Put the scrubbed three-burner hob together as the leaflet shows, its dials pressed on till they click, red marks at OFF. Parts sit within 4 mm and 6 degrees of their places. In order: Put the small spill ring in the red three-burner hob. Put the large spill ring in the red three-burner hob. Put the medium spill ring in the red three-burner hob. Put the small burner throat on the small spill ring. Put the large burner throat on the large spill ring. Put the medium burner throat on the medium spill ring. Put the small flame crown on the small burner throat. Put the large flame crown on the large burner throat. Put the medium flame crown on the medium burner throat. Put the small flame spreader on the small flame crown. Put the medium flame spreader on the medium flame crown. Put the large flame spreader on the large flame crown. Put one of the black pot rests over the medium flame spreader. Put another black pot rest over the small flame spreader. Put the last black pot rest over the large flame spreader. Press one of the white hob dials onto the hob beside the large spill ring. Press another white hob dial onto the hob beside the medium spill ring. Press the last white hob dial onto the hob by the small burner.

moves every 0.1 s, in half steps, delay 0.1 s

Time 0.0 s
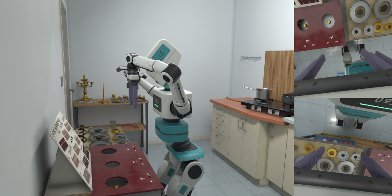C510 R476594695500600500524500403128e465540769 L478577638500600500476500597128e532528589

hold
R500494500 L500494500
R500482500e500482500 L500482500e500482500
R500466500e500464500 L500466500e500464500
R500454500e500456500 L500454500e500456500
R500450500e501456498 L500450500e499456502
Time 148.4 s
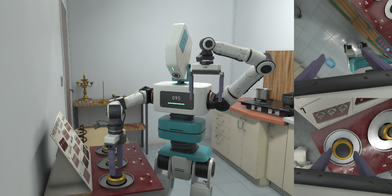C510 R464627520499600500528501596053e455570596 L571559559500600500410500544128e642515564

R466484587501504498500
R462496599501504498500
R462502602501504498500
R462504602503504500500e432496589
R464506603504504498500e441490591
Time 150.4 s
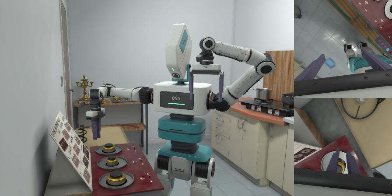C510 R421628627500600500543500590024e433565703 L571559559500600500410500544128e641515564

R445514591500506500500
R448514591
R448514591502504501500
R445514591502504501500e538492536
R445516591502504501500e533498530
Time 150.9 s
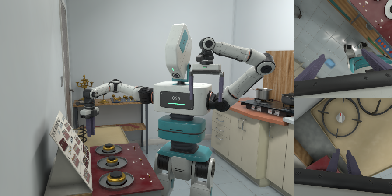C510 R408632650501600500546500589024e444560715 L571559559500600500410500544128e641515564

R445516591500504500500e529496525
R445514591500506500500e522494517
R445514591e514496511
R446516590502504501500e511500509
R451514581500504503500e506502505
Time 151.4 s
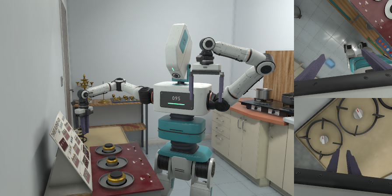C510 R392636675501600499550500587024e450559721 L571559559500600500410500544128e642515564

R459510567500504503500e499508502
R474506543
R489504517
hold
hold
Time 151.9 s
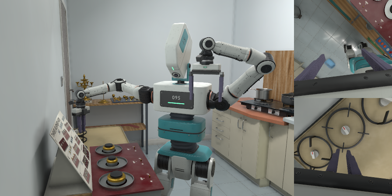C510 R384639690500600499552501585024e451560722 L571559559500600500410501544128e642514564

R500500500
R500510500
R498528499
R497544498500502500500
R498550499
